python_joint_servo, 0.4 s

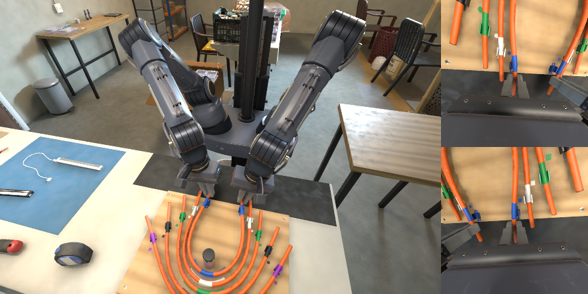R joints -1 38 23 99 -28 51 43, 468 -56 47, 2 21 -98, -8 -97 -21, 9. L joints -23 37 -8 98 -4 48 23, 469 53 46, 1 -21 -98, 5 -98 21, 9. Torso joints 399. Base. Camera 833 71 599, -71 -17 -68, -22 97 -1
right.servo_j([-0.016, 0.658, 0.399, 1.722, -0.495, 0.890, 0.748])
right.gripper.move(0.009)
left.servo_j([-0.406, 0.637, -0.136, 1.706, -0.075, 0.834, 0.397])
left.gripper.move(0.009)
torso.move(0.399)
base.move(0.000, 0.000, 0.000)

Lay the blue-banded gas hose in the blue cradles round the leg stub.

right.servo_j([-0.016, 0.689, 0.375, 1.746, -0.517, 0.832, 0.757])
right.gripper.move(0.000)
left.servo_j([-0.392, 0.671, -0.136, 1.727, -0.075, 0.779, 0.388])
left.gripper.move(0.000)
